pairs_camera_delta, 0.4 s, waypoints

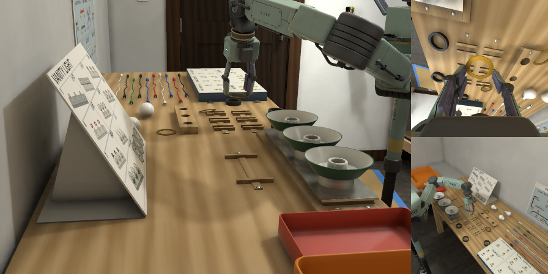R 92 -141 1336, -5 83 55, -96 12 -27, 54. Base. Camera 1253, 1 -95 -31

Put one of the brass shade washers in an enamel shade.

position x=+104 y=+28 z=-112 rotation rx=-0.2 ry=+1.9 rz=+0.2 grip=-2 | base forward=+0 left=+0 turn_left=+0.0
